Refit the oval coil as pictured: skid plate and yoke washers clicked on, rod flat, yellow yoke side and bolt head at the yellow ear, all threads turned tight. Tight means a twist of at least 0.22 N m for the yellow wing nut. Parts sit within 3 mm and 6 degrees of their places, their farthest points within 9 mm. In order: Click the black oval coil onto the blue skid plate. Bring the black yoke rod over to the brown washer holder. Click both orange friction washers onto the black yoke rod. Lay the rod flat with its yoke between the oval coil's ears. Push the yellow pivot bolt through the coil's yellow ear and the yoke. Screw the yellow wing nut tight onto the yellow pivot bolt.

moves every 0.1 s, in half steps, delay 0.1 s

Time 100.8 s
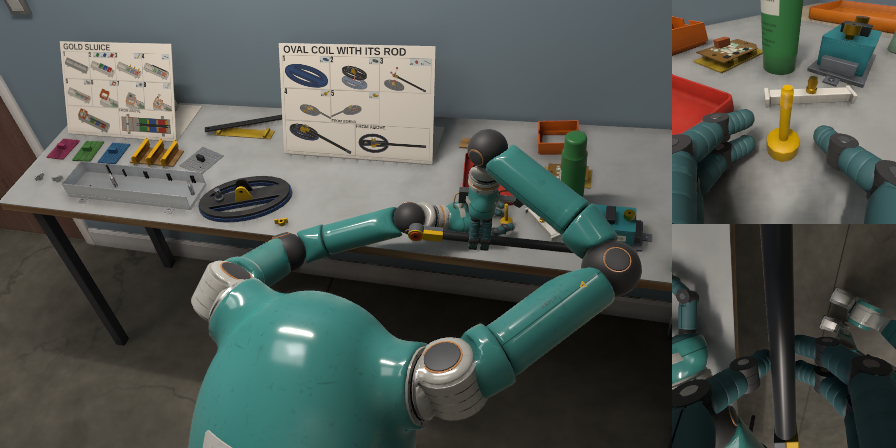C544 R528769502491600501484500401012t500484644i512513646m488513646e575735443 L550804547592534518519500402047t500533645i512469647m488469646e421795534

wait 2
L500500500
Lt500496500i500504500m500504500
Lt500495500i500505500
Lt500495500i500505500m500504500
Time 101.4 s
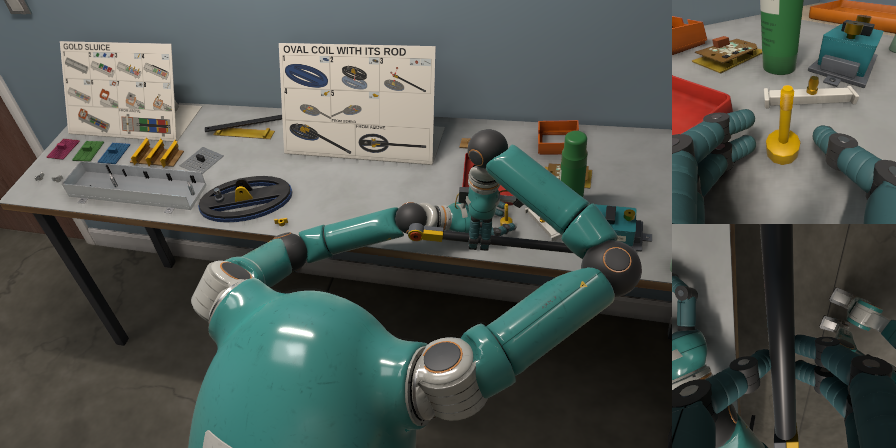C544 R528769502491600501484500401012t500484644i512513646m488513646e575735443 L550804547592534518519500402042t500530646i512471647m488472646e421795533

Lt500495500i500505500m500504500
Lt500495500i500505500m500504500
Lt500495500i500505500m500504500
Lt500495500i500505500m500504500
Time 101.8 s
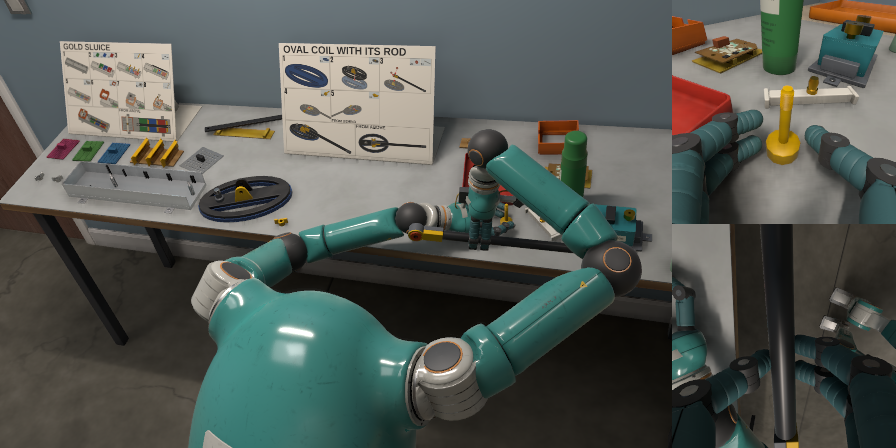C544 R528769502491600501484500401012t500484644i512513646m488513646e575735443 L550804547592534518519500402031t500524645i512477647m488476646e421795533

Lt500495500i500505500m500504500
Lt500495500i500505500m500504500
Lt500495500i500505500m500504500
Lt500495500i500505500m500504500
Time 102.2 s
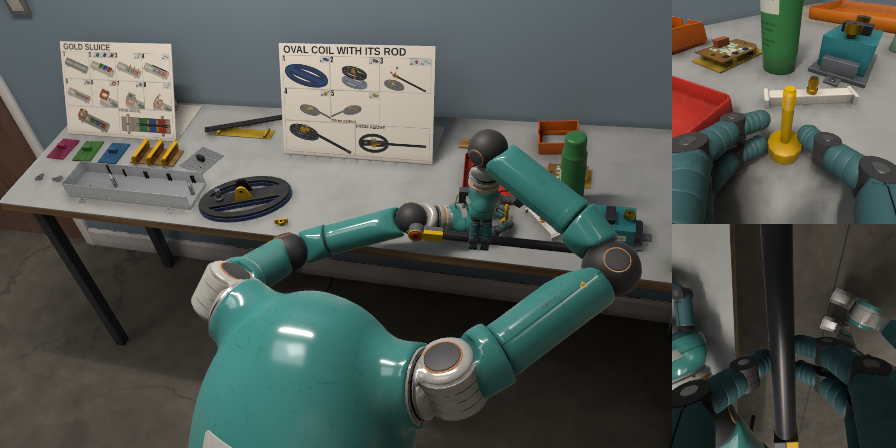C544 R528769502491600501484500401012t500484644i512513646m488513646e575735443 L550804547592534518519500402020t500518645i512483647m488480646e421795533

Lt500495500i500505500m500504500
Lt500495500i500505500m500499500
Lt500494500i500505500m500499500
Lt500494500i500505500
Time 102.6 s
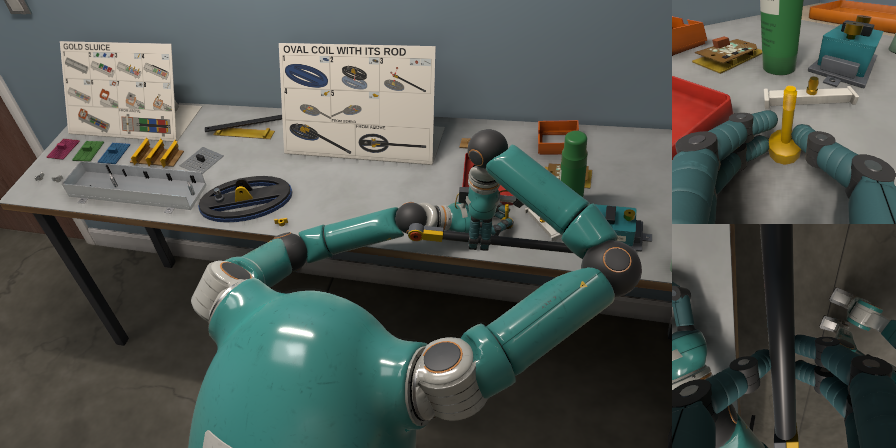C544 R528769502491600501484500401012t500484644i512513646m488513646e575735443 L550804547592534518519500402013t500514646i512488647m488479647e421795533

Lt500494500i500505500
Lt500493499i500501500
Lt500495498i500503499m500503499
Lt500493496i500505497m500506498
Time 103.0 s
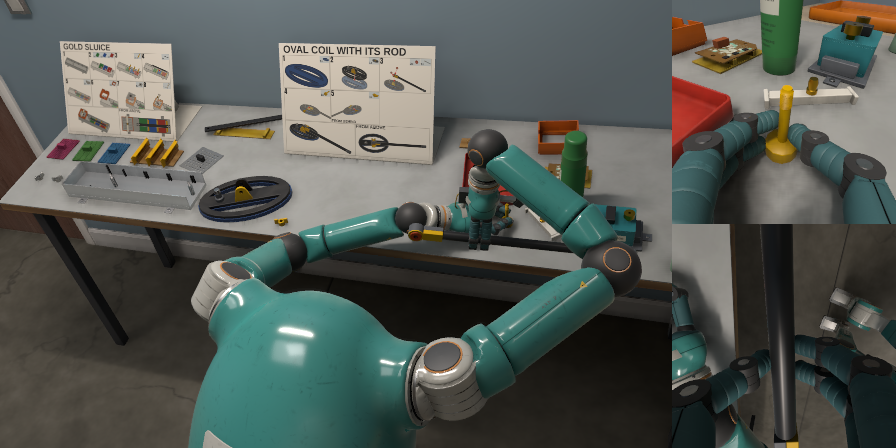C544 R528769502491600501484500401012t500484644i512513646m488513646e575735443 L550804547592534518519500402010t500511647i512489648m488478647e421795533

Lt500491495i500509496m500510497
Lt500492496i500507497m500508498
Lt500494497i500505498m500506498
hold
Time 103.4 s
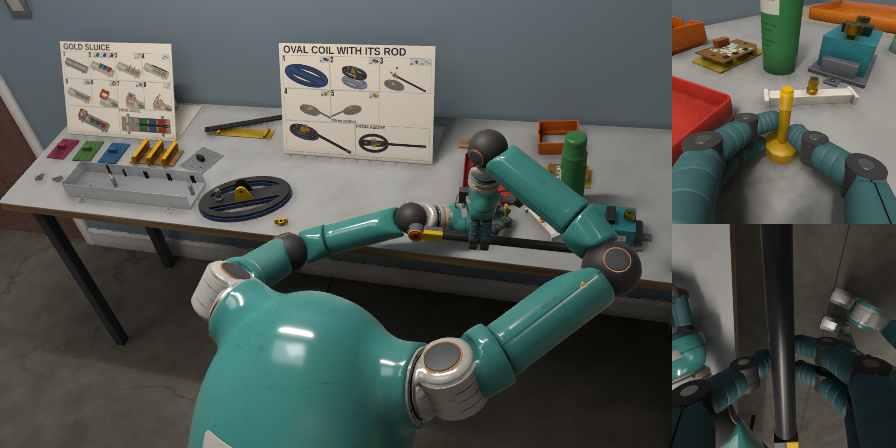C544 R528769502491600501484500401012t500484644i512513646m488513646e575735443 L550804547592534518519500402009t500511646i512490647m488479646e421795533

hold
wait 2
L500494500
L500486500
L500474500
